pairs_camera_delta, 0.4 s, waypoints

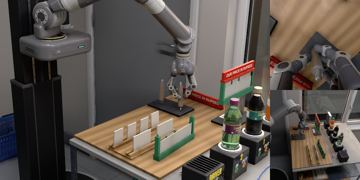R 217 19 2091, -1 93 36, -99 -6 12, 21, tips 0 -21 175, 30 6 176, 0 23 178, -30 7 177. Base. Camera 865, 1 -93 -36

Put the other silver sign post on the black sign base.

position x=+0 y=+11 z=+4 rotation rx=+0.0 ry=+0.1 rz=+0.1 grip=-14 thumb thumb_x=+0 thumb_y=+4 thumb_z=-2 index index_x=+0 index_y=+0 index_z=+0 middle middle_x=+0 middle_y=-7 middle_z=-2 ring ring_x=+0 ring_y=+0 ring_z=+0 | base forward=+0 left=+0 turn_left=+0.0
